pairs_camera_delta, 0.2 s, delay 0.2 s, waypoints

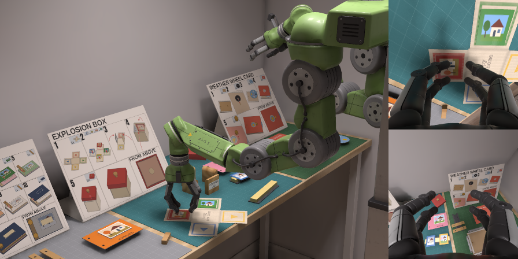R 243 -288 2088, -48 35 81, 80 -20 56, 66, tips 19 -41 146, 18 41 146, -18 41 146, -18 -41 147. L -40 245 1793, 4 95 31, 99 0 -11, 29, tips 19 31 147, 18 -13 147, -18 -13 147, -18 32 146. Base. Camera 833, -1 -95 -32

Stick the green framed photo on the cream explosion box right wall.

R: position x=-1 y=+0 z=+0 rotation rx=-0.1 ry=+0.0 rz=+0.0 grip=+1 thumb thumb_x=+0 thumb_y=-1 thumb_z=+0 index index_x=+0 index_y=+0 index_z=+0 middle middle_x=+0 middle_y=+0 middle_z=+0 ring ring_x=+0 ring_y=-1 ring_z=+0 | L: position x=-8 y=+4 z=+8 rotation rx=-0.1 ry=-0.3 rz=+0.3 grip=-14 thumb thumb_x=+0 thumb_y=-14 thumb_z=+0 middle middle_x=+0 middle_y=-2 middle_z=+0 ring ring_x=+0 ring_y=-17 ring_z=+0 | base forward=+0 left=+0 turn_left=+0.0
